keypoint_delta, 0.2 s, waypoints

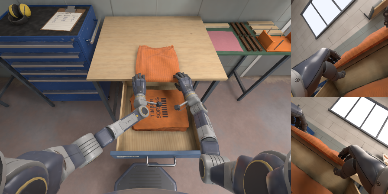R 189 648 536, -26 57 78, -18 -82 55, 36, tips 15 22 124, 21 73 125, 4 74 126, -12 71 122, -27 73 109. L -22 648 535, -4 57 82, 3 82 -57, 36, tips 15 -23 125, 21 -74 126, 4 -74 126, -13 -71 122, -28 -73 109. Base. Head 0 57. Camera 775, 0 84 54, 100 0 0

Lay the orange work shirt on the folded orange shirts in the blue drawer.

R499499500499492507502503498t500502500i500495500m500494500r500495500l500495500 L500498501499492506499507494t500496500i500507500m500506500r500505500l500505500 B500500500 E500499
